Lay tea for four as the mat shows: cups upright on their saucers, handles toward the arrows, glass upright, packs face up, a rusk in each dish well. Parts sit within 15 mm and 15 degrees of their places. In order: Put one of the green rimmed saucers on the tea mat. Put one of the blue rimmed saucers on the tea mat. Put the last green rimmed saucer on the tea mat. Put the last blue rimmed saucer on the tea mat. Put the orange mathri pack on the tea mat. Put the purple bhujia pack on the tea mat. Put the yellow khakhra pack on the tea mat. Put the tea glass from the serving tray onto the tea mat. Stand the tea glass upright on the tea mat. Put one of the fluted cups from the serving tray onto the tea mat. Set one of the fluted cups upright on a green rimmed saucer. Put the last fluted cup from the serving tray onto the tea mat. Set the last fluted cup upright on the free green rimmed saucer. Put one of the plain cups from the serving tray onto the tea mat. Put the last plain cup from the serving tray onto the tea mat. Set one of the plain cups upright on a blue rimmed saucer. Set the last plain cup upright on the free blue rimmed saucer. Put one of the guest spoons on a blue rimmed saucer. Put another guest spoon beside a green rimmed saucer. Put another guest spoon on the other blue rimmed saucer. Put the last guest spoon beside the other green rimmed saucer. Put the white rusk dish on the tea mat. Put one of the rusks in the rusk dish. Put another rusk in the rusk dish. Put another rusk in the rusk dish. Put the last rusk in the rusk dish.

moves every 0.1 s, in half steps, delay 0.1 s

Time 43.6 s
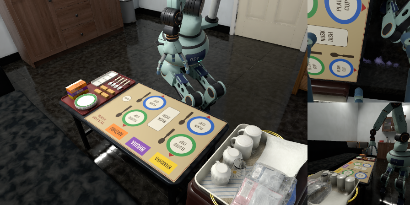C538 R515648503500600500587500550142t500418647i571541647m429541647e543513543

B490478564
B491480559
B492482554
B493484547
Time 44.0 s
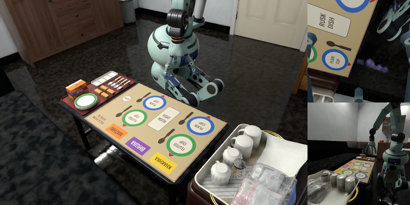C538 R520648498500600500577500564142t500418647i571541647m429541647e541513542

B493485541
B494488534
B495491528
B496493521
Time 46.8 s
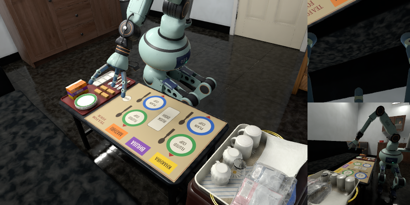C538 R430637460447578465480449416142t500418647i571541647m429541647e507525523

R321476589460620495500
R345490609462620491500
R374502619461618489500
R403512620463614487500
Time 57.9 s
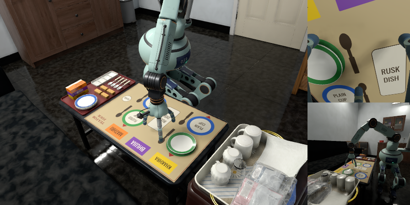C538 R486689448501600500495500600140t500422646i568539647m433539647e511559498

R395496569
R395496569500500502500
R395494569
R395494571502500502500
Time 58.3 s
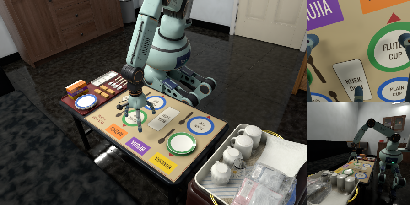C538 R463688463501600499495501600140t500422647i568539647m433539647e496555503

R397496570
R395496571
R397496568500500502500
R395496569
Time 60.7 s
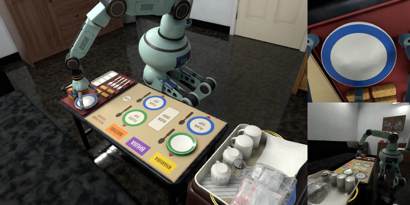C538 R386697515500600500495500600140t500422647i568539647m433539647e447574533

hold
Rt500512500i490495500m510494500
hold
Rt500510500i491495500m510495500
Rt500499500i501501499m501500500
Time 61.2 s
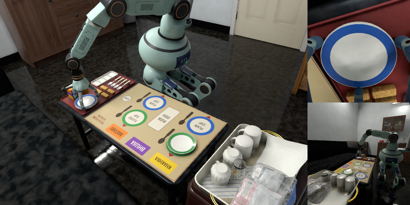C538 R387697515500600500495500600123t500431646i560535647m439535646e447574533

Rt500499501i497498501m505497501
Rt500503502i491495502m510493502
Rt500507502i488493502m513492502
hold
hold
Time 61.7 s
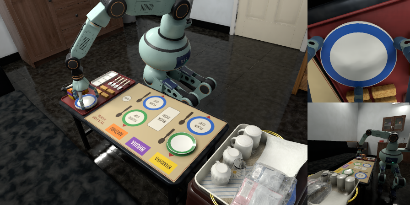C538 R387697515500600500495500600122t500430648i559534647m440534647e447574533

hold
R502476500
R509456496500498500500
R540456484500492500500i490495502
R576470471502484500500
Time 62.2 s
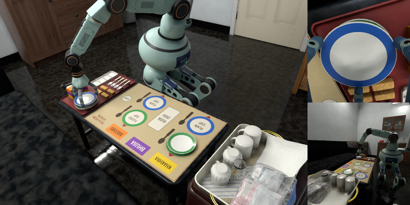C538 R390690513500600500492500600122t500430648i559534647m441534647e451566532

R601486463502480500500
R610498459500480500500
R614502458500478500500
R614502458500478498500
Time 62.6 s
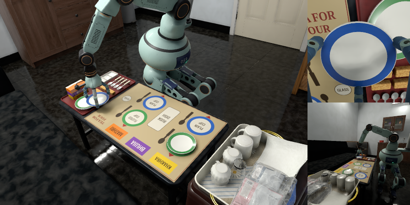C538 R414688504499600500476500597122t500429648i559534647m441534647e464556522

R614502458500478498500
R614502458500478498500
R614502458500478498500
R612504458500478498500
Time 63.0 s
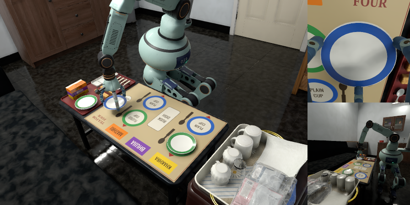C538 R439689495499600500460500592122t500429648i559534647m441534647e480551513

R612504458502478500500
R614502458502478500500
R612502458500480498500
R614502458500478498500
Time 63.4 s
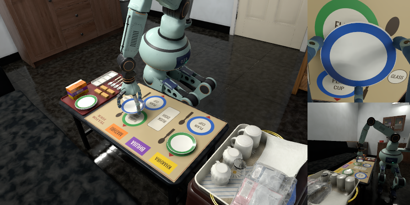C538 R467690485499600501444499583122t500430648i559534647m441534647e497548506

R614502458500478498500
R612502458500478498500
R614502458500478498500
R614502456500478498500
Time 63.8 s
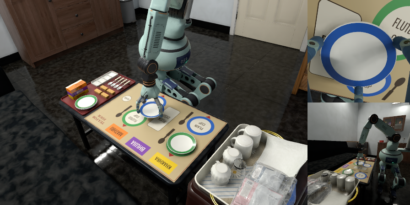C538 R493690476499600501430499572122t500429648i559534647m441534647e515548503

R612502457498478498500
R612502458498478498500
R614500458500478498500
R614500456500478498500
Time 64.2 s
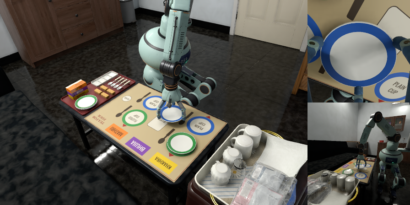C538 R518691467500600500419500559122t500430648i559534647m441534647e531549502

R614502456500478500500
R610504459500480500500
R591516466500484498500
R565528476500488498500
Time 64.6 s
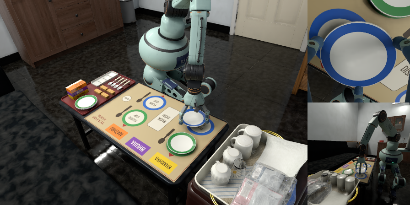C538 R539694459499600500412499547122t500429648i559534648m441534647e544554501

R532532488500494498500
R509530496
R500518500
hold
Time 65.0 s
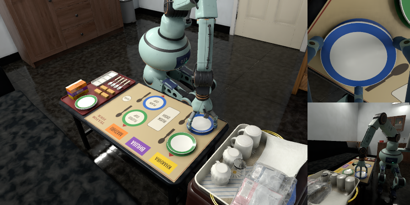C538 R542699458500600500411500546122t500430648i559534647m441534647e546559499

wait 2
Rt500505501i493496501m508495502
Rt500502501i498499501m503498501
Rt500499500i501501500m499501500
Rt500497500i503502500m498502500
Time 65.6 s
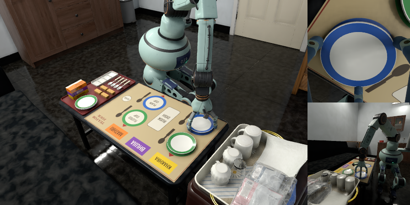C538 R542699458500600500411500546125t500428648i561534648m440535647e546559499

Rt500495500i504502500m496503500
Rt500493500i507504500m493504500
Rt500496499i504503499
Ri502502499
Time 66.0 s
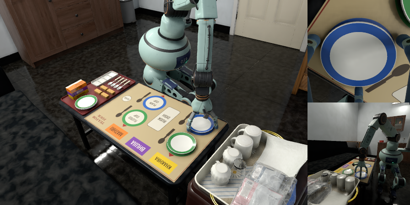C538 R542699458500600500411500546139t500422647i567538647m433539647e546559499

R500496500
R496476501
R487458505500498500500
R454462517500490500500
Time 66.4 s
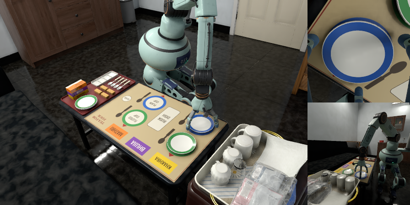C538 R541694458500600500411500545140t500422647i567539647m432539647e545555501

R416474530500484502500
R393486538500480502500
R388494542500478500500
R384496544500478500500
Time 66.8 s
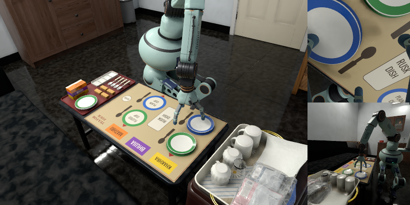C538 R519690466500600499405500532140t500422647i567539647m432539647e534549502

R382496543500478502500
R384498542502476502500
R384498544502476502500
R384496544500476502500
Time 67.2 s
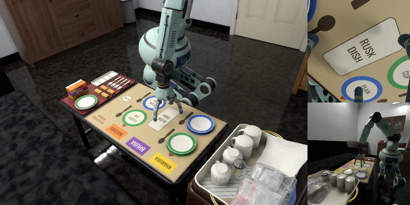C538 R494689475501600500401501515140t500422647i567539647m432539647e517547503

R386496544500478502500
R384498542500478502500
R386498542500476502500
R384496542500476502500
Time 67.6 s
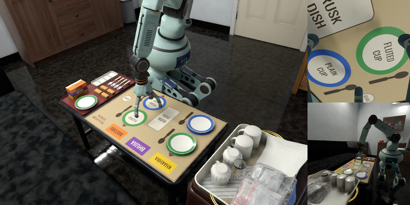C538 R465688486501600499400501495140t500422647i567539647m432539647e500547506

R384496544502478502500
R386496542502478502500
R384496542500478502500
R384496542500478502500
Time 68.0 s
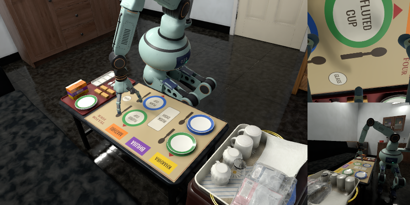C538 R439687495501600500402501478140t500422647i567539647m432539647e482549513

R386496542500478502500
R386496542500478502500
R384496542500478502500
R384496542500478502500
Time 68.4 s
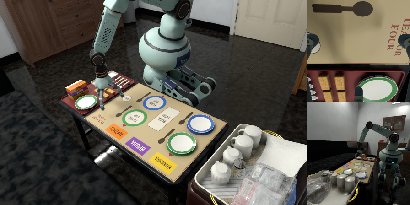C538 R414687505501600500408500461140t500422647i567539647m432539647e466554522

R388496542500478502500
R394498540500480502500
R403498537500482502500
R426498526500486502500
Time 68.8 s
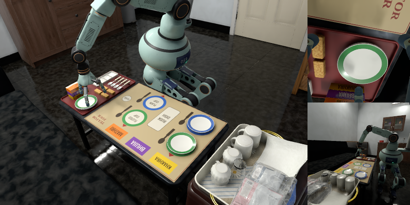C538 R391686513500600500415500448140t500422647i567539647m432539647e453562531

R452498517500490502500
R477498508
R492500501
hold
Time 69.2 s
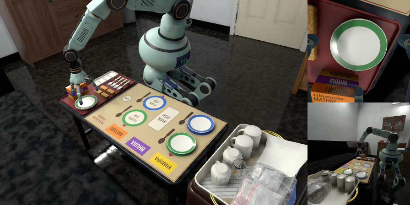C538 R387686515500600500416500445140t500422647i567539647m432539647e450566534

hold
R502528500
R504554499
R502558500
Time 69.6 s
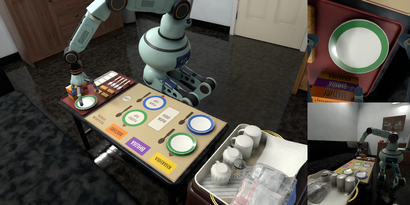C538 R387692515500600500416500446140t500422647i567539647m432539647e449570533

R502546500
R500526500
hold
hold
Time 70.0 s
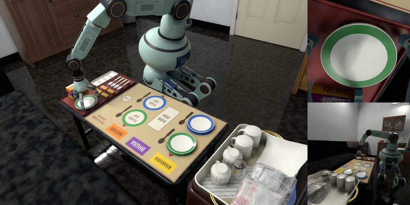C538 R387698515500600500416500445140t500422647i567539647m432539647e447575533

hold
Rt500512500i490494500m510494500
hold
Rt500510500i490494500m509495500
Rt500502500i499500500m500501500
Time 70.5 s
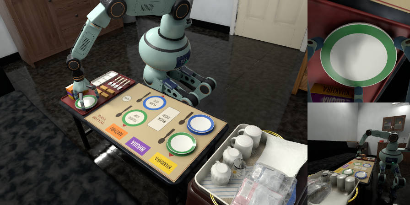C538 R387698515500600500416500445123t500431647i560535646m438535646e447574533

Rt500498501i494497501m505498501
Rt500502502i489494502m511494502
Rt500505502i486492503m514492503
Ri488494502m512494502
Rt500506501
hold
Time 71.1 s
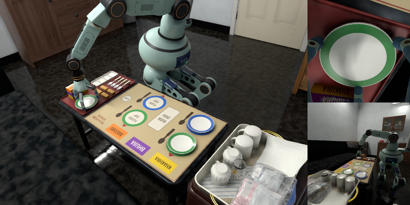C538 R387698515500600500416500445122t500430648i559533647m439534647e447574533

Rt500506501
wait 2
R502480500
R507458497
R535456481
R567470465
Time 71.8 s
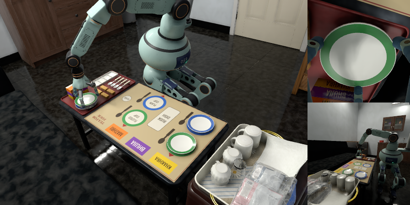C538 R390691513500600500416499445122t500430648i559533647m440534647e450567532

R589484455
R601496451
R604502448
R602504448
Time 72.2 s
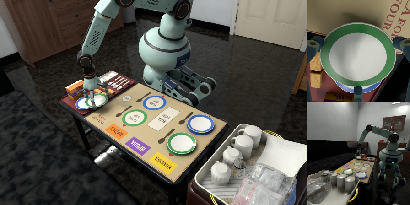C538 R411690502499600500416499446122t500430648i559533647m440534647e463559522

R604504448
R604504448
R604502448
R604502448
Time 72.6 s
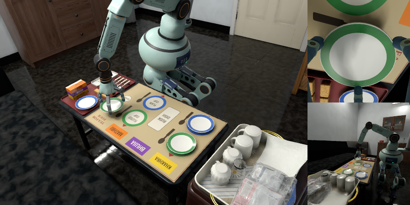C538 R437691489499600500416499446122t500430648i559533647m440534647e478555512

R602502448
R599506451
R580518460
R554530472
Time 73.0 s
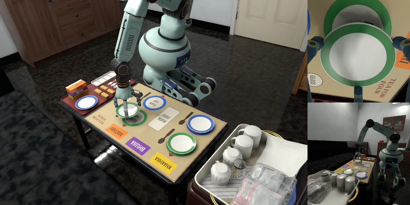C538 R455693481499600500416499445122t500430648i559533647m440534647e492554505

R526532485
R507528497
R500516500
hold
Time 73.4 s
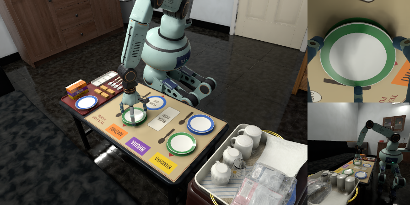C538 R459699479499600500416500446122t500430648i559533647m440534647e493559502

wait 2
R500500500t500503500i494497501m506498501
Rt500499500i500500501m500500501
Rt500498500i502501500m498501500
Rt500496500i503502500m497502500
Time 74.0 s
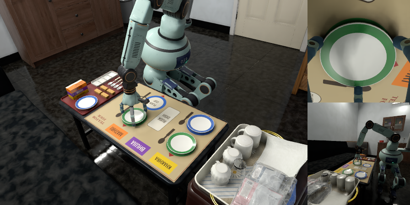C538 R459699479499600500416500445126t500428648i561534647m438535647e493559502

Rt500493500i507504500m494504500
Ri506505500
Rt500497499
R498498500m500501499
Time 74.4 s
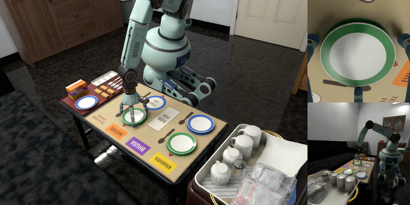C538 R459699479499600500416500445140t500422647i568539647m432538647e493559502

R496478503
R491458506
R461460520
R425472536
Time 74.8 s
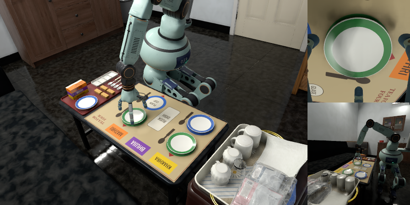C538 R452691482499600500416499445140t500422647i568539647m433539646e491554506

R403484549
R396492552
R392496555
R394496553
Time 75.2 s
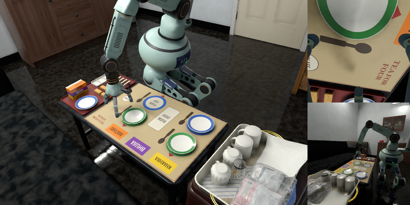C538 R429689493500600500416500445140t500422647i568539647m433539646e476554514

R394494553
R394494553
R394494555
R396496554
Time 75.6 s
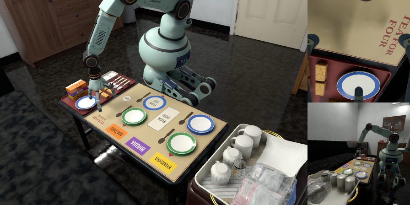C538 R409688504500600500416500445140t500422647i568539647m433539646e462558523

R402496551
R410496543
R433496533
R457498522
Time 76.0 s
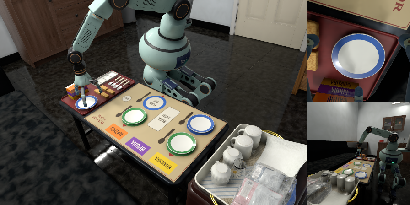C538 R389687514500600500416500446140t500422647i568539647m433539646e451565532

R478498510
hold
R500500500
hold
R500504500
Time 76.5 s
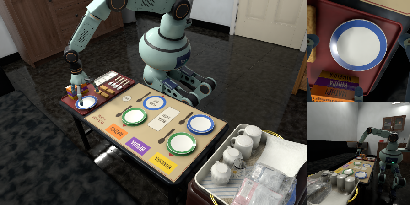C538 R387687515500600500416500445140t500422647i568539647m433539646e450566534

R500528500
R502552500
R502556500
R500544500
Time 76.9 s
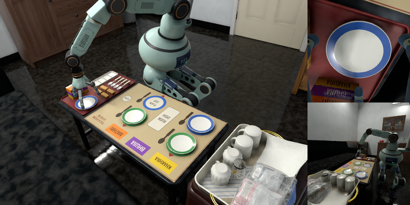C538 R387696515500600500416500446140t500422647i568539647m433539646e448573533

R500524500500500500500
hold
hold
R500500500t500506500i496497499m506497500
Rt500512500i491494499m511494500
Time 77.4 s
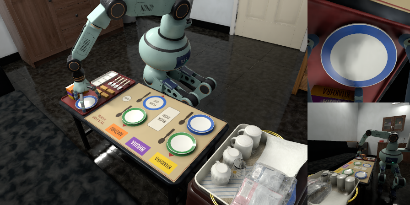C538 R387699515500600500416500446137t500424647i566538647m434538646e447575533

Rt500511500i491495499m511494500
Rt500508500i490494500m502499500
Rt500496500i496498501m503498501
Rt500500502i492496503m509494503
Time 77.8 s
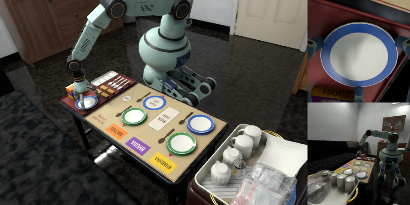C538 R387699515500600500416500446123t500432646i560535646m439535646e447575533

Rt500505502i488493503m516491502
Rt500508502m514494502
hold
Rm512495502
Rm511494501
